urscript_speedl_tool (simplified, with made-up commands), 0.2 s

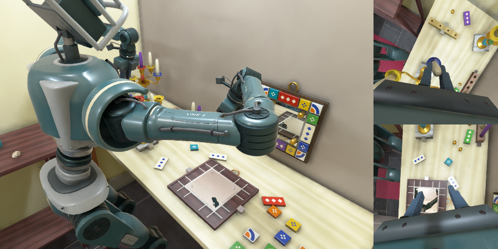R 122 465 761, -36 90 23, 54 0 84, 61. L -278 417 1041, -23 96 14, 54 1 84, 18. Base. Camera 707, 1 53 85, 100 -1 0

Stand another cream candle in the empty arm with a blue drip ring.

right: speedl(in_tool([0.000, 0.000, 0.000, 0.00, 0.00, 0.00]), a=5)
right: rq_move(114)
left: speedl(in_tool([-0.002, 0.001, 0.016, 0.00, 0.00, 0.00]), a=5)
left: rq_move(227)
set_base([0.000, 0.000, 0.00])
